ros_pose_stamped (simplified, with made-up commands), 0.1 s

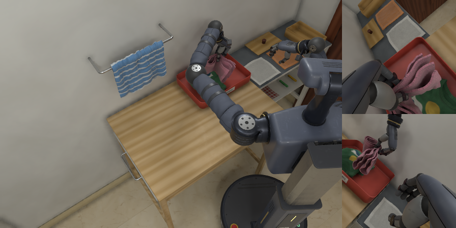R 568 -40 1043, 19 20 -96, 67 69 28, 39, tips 15 19 124, 21 74 125, 4 74 125, -13 75 122, -28 77 110. L 649 240 991, -17 28 -95, -50 80 32, 2, tips 18 -33 125, 22 -52 126, 2 -48 125, -13 -47 122, -28 -49 110. Base. Camera -503 447 2099, 58 5 -81, -2 -100 -8
right_pose: {position: {x: 0.5680, y: -0.0401, z: 1.0433}, orientation: {x: 0.371, y: 0.918, z: 0.130, w: 0.050}}
right_gripper: {position: 0.0394}
right_thumb: {thumb_x: 0.0149, thumb_y: 0.0195, thumb_z: 0.1241}
right_index: {index_x: 0.0210, index_y: 0.0737, index_z: 0.1252}
right_middle: {middle_x: 0.0039, middle_y: 0.0740, middle_z: 0.1253}
right_ring: {ring_x: -0.0126, ring_y: 0.0750, ring_z: 0.1217}
right_little: {little_x: -0.0276, little_y: 0.0765, little_z: 0.1096}
left_pose: {position: {x: 0.6493, y: 0.2402, z: 0.9909}, orientation: {x: 0.271, y: -0.948, z: -0.158, w: 0.043}}
left_gripper: {position: 0.0024}
left_thumb: {thumb_x: 0.0182, thumb_y: -0.0329, thumb_z: 0.1253}
left_index: {index_x: 0.0215, index_y: -0.0525, index_z: 0.1263}
left_middle: {middle_x: 0.0021, middle_y: -0.0480, middle_z: 0.1246}
left_ring: {ring_x: -0.0130, ring_y: -0.0468, ring_z: 0.1221}
left_little: {little_x: -0.0279, little_y: -0.0486, little_z: 0.1096}
base: {forward: 0.0000, left: 0.0000, turn_left: 0.000}

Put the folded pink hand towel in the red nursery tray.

right_pose: {position: {x: 0.5679, y: -0.0401, z: 1.0433}, orientation: {x: 0.371, y: 0.918, z: 0.130, w: 0.051}}
right_gripper: {position: 0.0396}
right_index: {index_x: 0.0210, index_y: 0.0729, index_z: 0.1252}
right_middle: {middle_x: 0.0039, middle_y: 0.0741, middle_z: 0.1252}
right_ring: {ring_x: -0.0126, ring_y: 0.0751, ring_z: 0.1217}
right_little: {little_x: -0.0276, little_y: 0.0762, little_z: 0.1096}
left_pose: {position: {x: 0.6472, y: 0.2438, z: 0.9801}, orientation: {x: 0.270, y: -0.947, z: -0.167, w: 0.046}}
left_gripper: {position: 0.0000}
left_thumb: {thumb_x: 0.0215, thumb_y: -0.0804, thumb_z: 0.0988}
left_index: {index_x: 0.0176, index_y: -0.0243, index_z: 0.1115}
left_middle: {middle_x: 0.0056, middle_y: -0.0365, middle_z: 0.1179}
left_ring: {ring_x: -0.0130, ring_y: -0.0467, ring_z: 0.1220}
left_little: {little_x: -0.0278, little_y: -0.0486, little_z: 0.1096}
base: {forward: 0.0001, left: 0.0000, turn_left: 0.000}
